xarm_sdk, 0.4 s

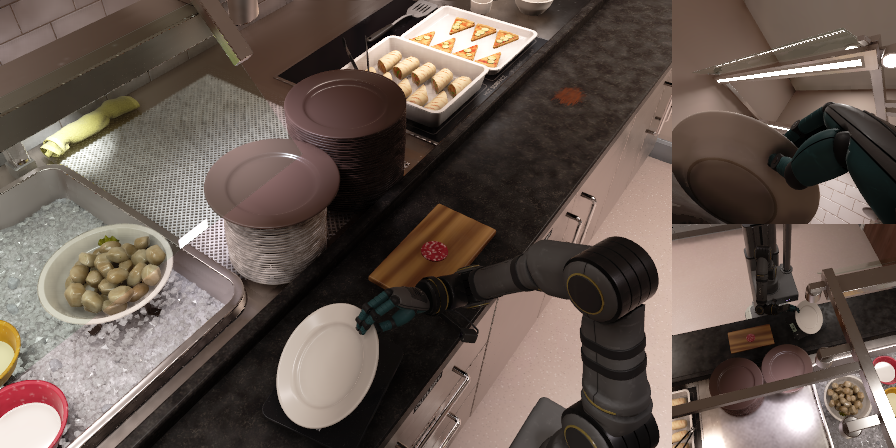R 423 97 1014, 34 86 -39, 28 30 91, 0, tips 15 37 101, 17 48 104, 6 47 104. Camera 81 559 1821, 46 -54 -70, -78 -62 -4
arm.set_servo_cartesian([423.3, 97.1, 1013.7, 113.1, -7.7, 154.9])
arm.set_gripper_position(0)
arm.move_thumb(14.8, 37.4, 100.9)
arm.move_index(17.0, 47.9, 104.0)
arm.move_middle(5.9, 47.2, 104.1)

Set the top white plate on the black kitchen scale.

arm.set_servo_cartesian([416.5, 83.2, 965.3, 122.0, -7.8, 155.1])
arm.move_thumb(19.0, 63.4, 84.7)
arm.move_index(16.5, 24.4, 90.6)
arm.move_middle(4.2, 36.3, 97.6)
